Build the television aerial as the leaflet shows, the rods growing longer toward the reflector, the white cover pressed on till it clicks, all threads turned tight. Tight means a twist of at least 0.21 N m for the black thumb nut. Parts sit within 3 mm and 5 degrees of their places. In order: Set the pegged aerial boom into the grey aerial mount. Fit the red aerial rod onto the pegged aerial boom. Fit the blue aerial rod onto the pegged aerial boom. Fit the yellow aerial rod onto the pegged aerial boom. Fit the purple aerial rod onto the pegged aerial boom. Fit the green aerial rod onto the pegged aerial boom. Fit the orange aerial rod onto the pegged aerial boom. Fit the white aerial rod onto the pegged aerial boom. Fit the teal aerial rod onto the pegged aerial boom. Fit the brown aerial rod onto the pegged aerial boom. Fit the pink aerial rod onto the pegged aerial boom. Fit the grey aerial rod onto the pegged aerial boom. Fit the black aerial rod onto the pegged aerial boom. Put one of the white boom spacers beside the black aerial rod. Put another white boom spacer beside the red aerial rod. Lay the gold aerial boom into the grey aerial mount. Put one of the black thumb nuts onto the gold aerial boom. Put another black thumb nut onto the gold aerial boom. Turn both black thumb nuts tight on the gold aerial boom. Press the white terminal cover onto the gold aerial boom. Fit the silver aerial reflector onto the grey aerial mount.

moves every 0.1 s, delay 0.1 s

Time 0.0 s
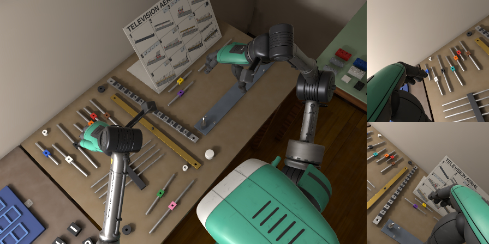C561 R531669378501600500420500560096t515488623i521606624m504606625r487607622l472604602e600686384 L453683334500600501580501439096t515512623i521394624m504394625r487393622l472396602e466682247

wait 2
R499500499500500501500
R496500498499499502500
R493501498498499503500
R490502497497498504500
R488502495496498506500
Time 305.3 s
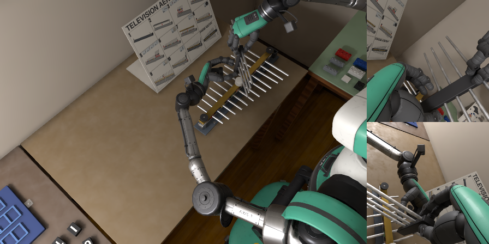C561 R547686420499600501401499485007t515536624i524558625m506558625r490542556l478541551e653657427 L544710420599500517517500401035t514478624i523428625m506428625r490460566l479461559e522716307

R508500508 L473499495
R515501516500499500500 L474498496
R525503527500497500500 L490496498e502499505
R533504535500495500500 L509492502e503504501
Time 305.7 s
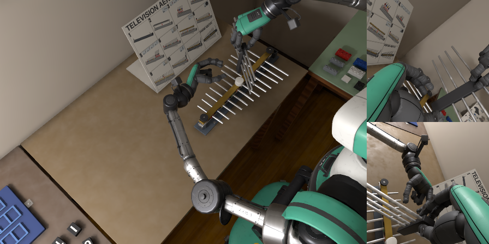C561 R551686425499600501401499484007t515536624i524558625m506558625r490542556l478541551e656659428 L533710418598500517517500402035t514478624i523428625m506428625r490460566l479461559e521714308

R538505541499491500500 L525489504e501505497
R540505542499487500500 L529487504e499504496
R539505543500484499500 L526488503
R538504542500483499500 L518491503
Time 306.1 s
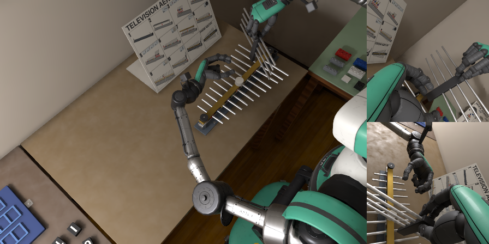C561 R566688441498600501405498470007t515536624i524558625m506558625r490542556l478541551e665664428 L542705420599500517517501401035t514478624i523428625m506428625r490460566l479461559e522716308

R538505542500481499500 L509495502
R538505542500481500500 L504498500
R538507542500481500500e490499502
R537510541500481499500
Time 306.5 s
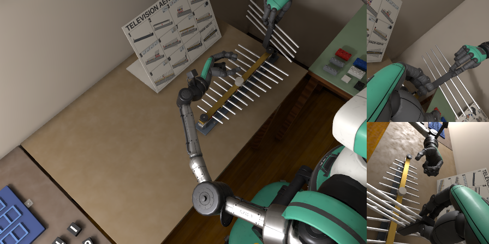C561 R582691459498600501415498447007t515536624i524558625m506558625r490542556l478541551e666668429 L545703421599500517517500401035t514478624i523428625m506428625r490460566l479461559e522716307

R534520537501482499500
R529532532501485499500
R522541524500489499500
R515544516500492499500
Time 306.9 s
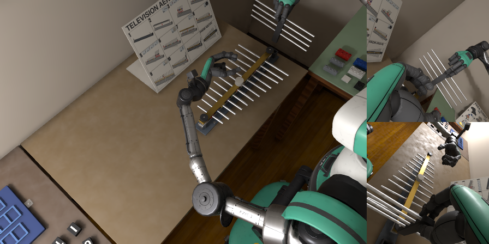C561 R594699472498600501428499431007t515536624i524557625m506558625r490542556l478541551e661670430 L545703421599500517517500401035t514478624i523428625m506428625r490460566l479461559e522716307

R508537509
R505526505
R503512502
hold
